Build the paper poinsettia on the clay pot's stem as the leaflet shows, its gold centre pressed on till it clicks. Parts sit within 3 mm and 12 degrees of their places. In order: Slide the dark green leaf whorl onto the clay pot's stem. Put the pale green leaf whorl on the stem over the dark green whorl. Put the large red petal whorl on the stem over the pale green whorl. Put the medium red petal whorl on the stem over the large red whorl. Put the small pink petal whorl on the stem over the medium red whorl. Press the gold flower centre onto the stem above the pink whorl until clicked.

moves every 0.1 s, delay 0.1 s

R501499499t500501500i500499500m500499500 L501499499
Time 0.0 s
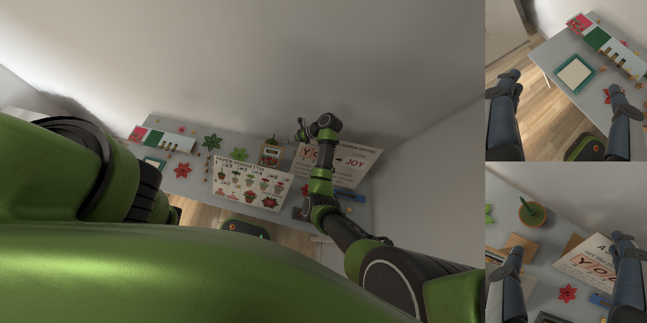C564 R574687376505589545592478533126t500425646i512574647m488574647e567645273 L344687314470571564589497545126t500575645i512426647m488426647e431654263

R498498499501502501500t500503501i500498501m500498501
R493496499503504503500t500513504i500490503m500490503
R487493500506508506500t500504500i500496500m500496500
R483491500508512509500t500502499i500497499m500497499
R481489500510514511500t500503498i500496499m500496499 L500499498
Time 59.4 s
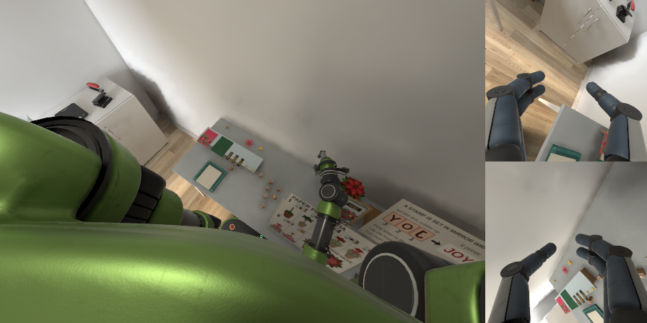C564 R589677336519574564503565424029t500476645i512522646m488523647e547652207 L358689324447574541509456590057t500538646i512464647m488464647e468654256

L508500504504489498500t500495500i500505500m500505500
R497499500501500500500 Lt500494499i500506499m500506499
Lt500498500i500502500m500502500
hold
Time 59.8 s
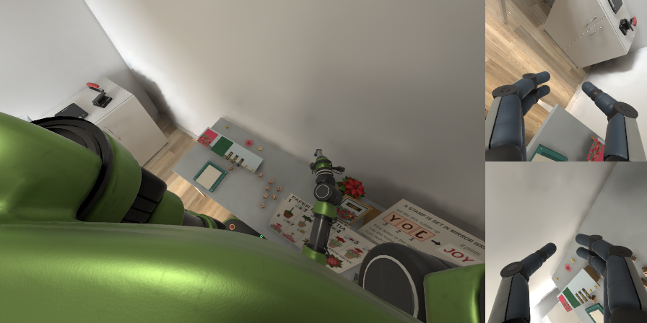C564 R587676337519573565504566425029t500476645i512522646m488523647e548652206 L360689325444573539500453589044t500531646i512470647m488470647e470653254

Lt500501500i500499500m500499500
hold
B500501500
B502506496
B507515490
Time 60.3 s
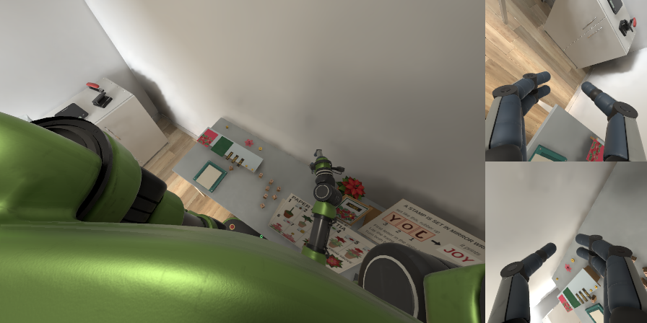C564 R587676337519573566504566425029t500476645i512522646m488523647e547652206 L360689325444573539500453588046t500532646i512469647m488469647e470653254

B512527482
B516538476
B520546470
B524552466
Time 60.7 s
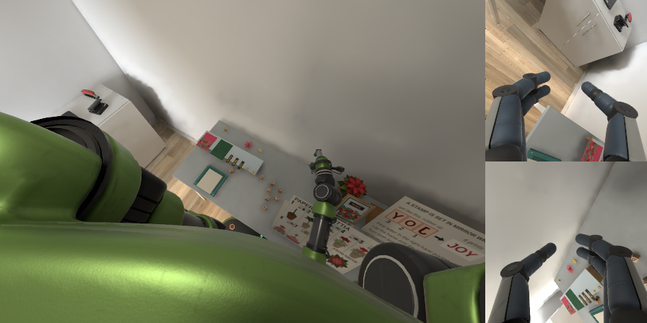C564 R586676338519573566504566425029t500476645i512522646m488523647e543652209 L359688325444573539500453588046t500532646i512469647m488469647e466653258

L499501502500500500500 B526557462
B526559461
B526558461
B526556463
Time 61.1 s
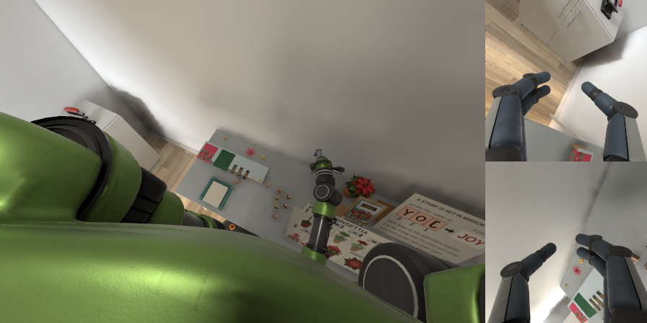C564 R587676337519573565504566425029t500476645i512522646m488523647e545652207 L360689325444573539500453588046t500532646i512469647m488469647e469653256

B524552465
B520545469
R502500499 B516537475
B512527482
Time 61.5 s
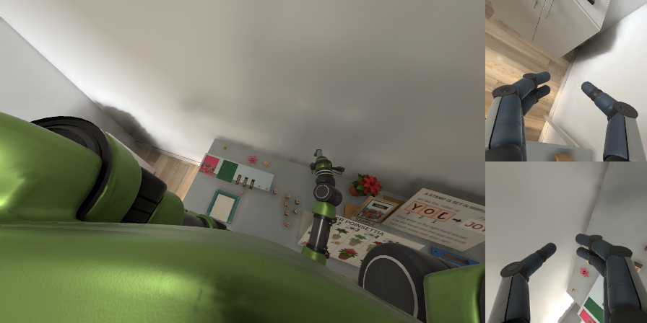C564 R588676336519573565504566425029t500476645i512522646m488523647e548652206 L361689324444573538500453588046t500532646i512469647m488469647e471653254

B507516489
hold
hold
L502498497
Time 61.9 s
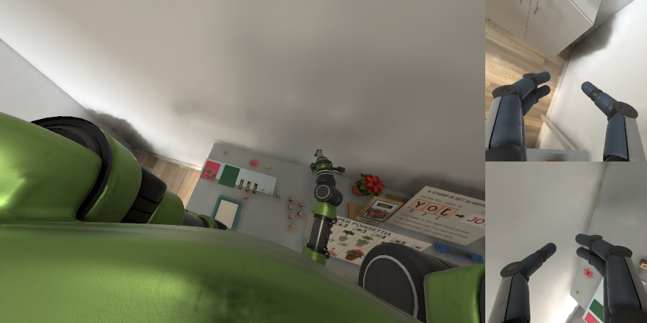C564 R588676336519573565504566425029t500476645i512522646m488523647e549652205 L361689324444573539500453588046t500532646i512469647m488469647e472653252

hold
hold
hold
hold
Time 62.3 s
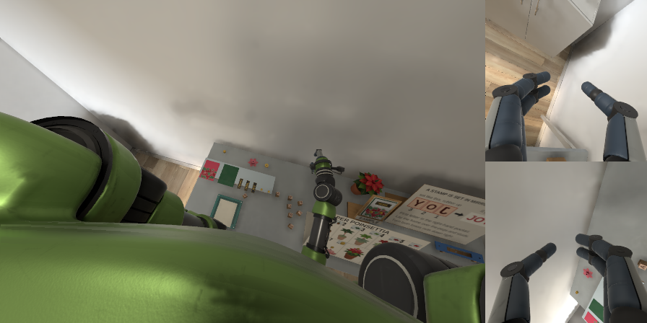C564 R587676337519573566504566425029t500476645i512522646m488523647e547652207 L360689325444573539500453588046t500532646i512469647m488469647e470653254

hold
hold
hold
R501503499e500503500 L501502499e500503500
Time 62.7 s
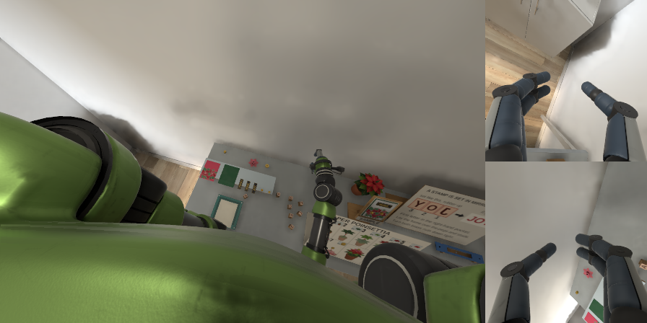C564 R587676337519573565504566425029t500476645i512522646m488523647e548652206 L360689325444573539500453588046t500532646i512469647m488469647e471653253

R500510499e500511500 L500510499e500511500
R499520500e500520500 L500520500e500520500
R499528500e500526500 L499528500e500526500
R500532499e500528500 L500532500e500528500
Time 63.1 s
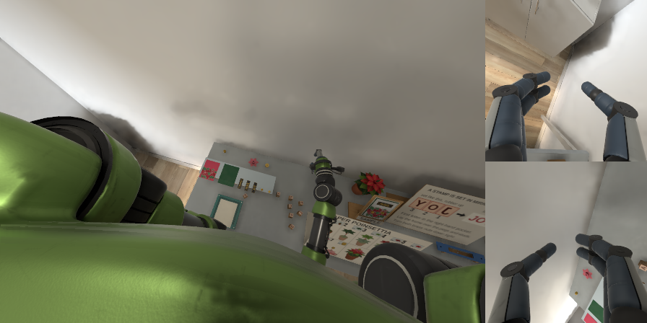C564 R587677337519573565504566425029t500476645i512522646m488523647e548653206 L360689325444573539500453588046t500532646i512469647m488469647e471654254

R501531499e500528500 L500531499e500528500
R501526499e500528500 L500526499e500528500
R500517499e500522500 L500517499e500522500
hold
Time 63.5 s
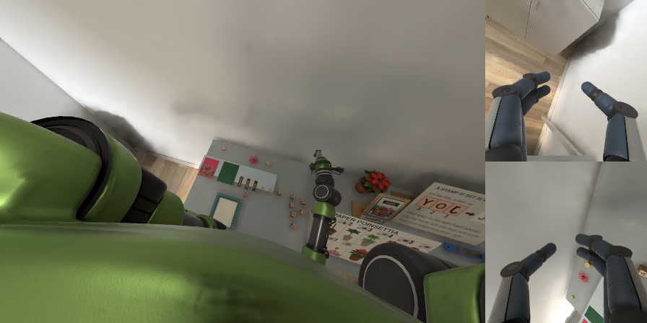C564 R587677337519573565504566425029t500476645i512522646m488523647e548653206 L360690325444573539500453588046t500532646i512469647m488469647e471654254

hold
hold
hold
R492504504498498499500
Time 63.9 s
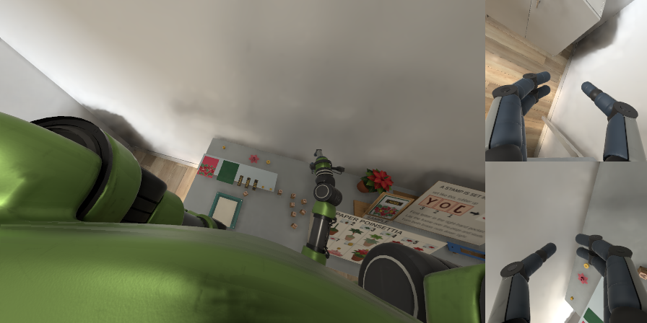C564 R587676337519573566504566425029t500476645i512522646m488523647e548652206 L360689325444573539500453588046t500532646i512469647m488469647e471653254

R482509509496496498500 L500500499
R469517516492493497500
R458522522489491496500
R449526525486488496500
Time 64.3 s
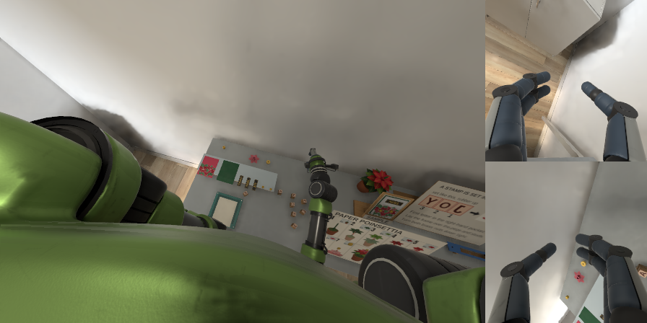C564 R579681341517577561511560421029t500476645i512522646m488523647e552653209 L360689325444573539500453588046t500532646i512469647m488469647e471653254

R444528526485487496500
R442528525484486497500
R441529524484485498500
R440529523483485499500
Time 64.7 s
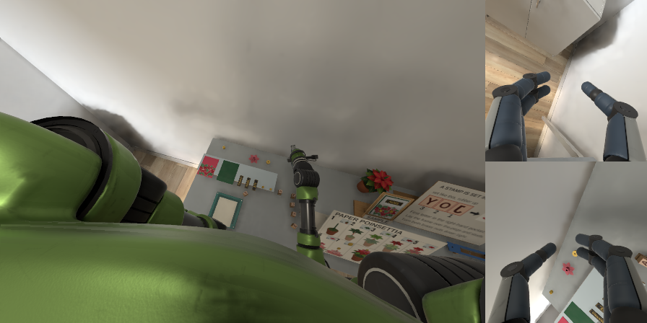C564 R560691349513586549525545414029t500476645i512522646m488523647e557655220 L360689325444573539500453588046t500532646i512469647m488469647e471653253

R440529522483485500500
R440529521482486501500
R440530521481487502500
R441532521480488502500
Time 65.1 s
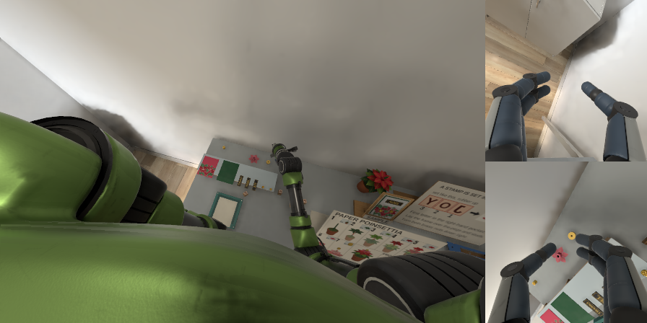C564 R541701356507594533539528412029t500476645i512522646m488523647e556656237 L360689325444573539500453588046t500532646i512469647m488469647e471653253

R443534521479490502500
R446538521478492502500
R451541521479494502500
R462545520482495502500
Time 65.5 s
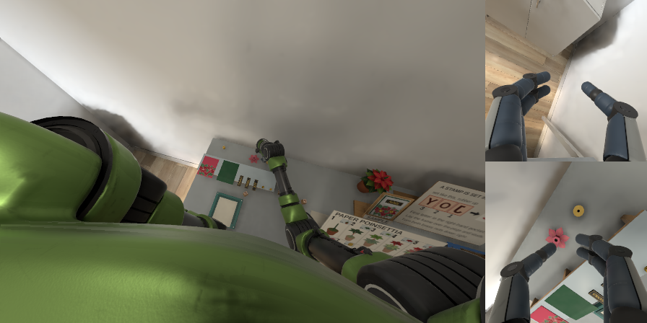C564 R523713362503599510547507412029t500476645i512522646m488523647e550652258 L360689325444573539500453588046t500532646i512469647m488469647e471653253

R475546517486497502500
R488541512
R497532507496499501500
R501520503
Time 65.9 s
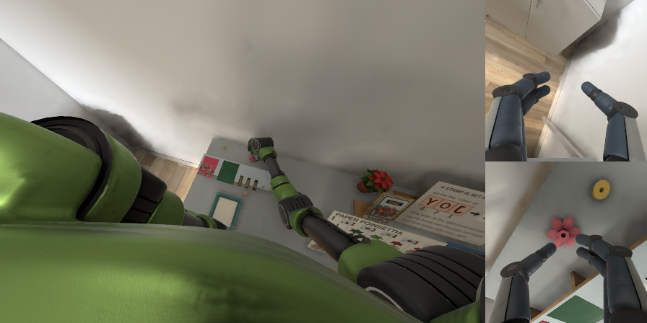C564 R517727367502600497550497413029t500476645i512522646m488523647e546645273 L360689324444573539500453588046t500532646i512469647m488469647e471653253

hold
hold
hold
hold
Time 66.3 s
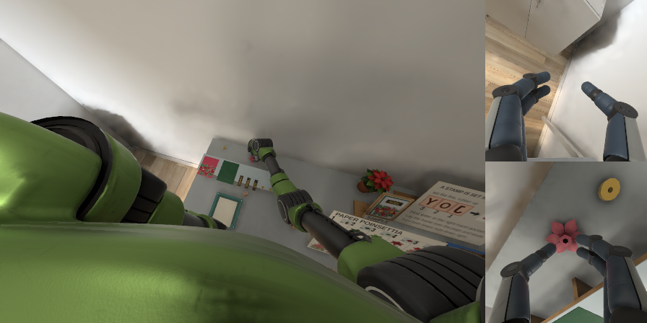C564 R517730368502600497550497414029t500476645i512522646m488523647e545644275 L360689325444573539500453588046t500532646i512469647m488469647e471653253

hold
R501504499
R501507500
R501511501500501500500
R501511502t500504500i500496500m500496500
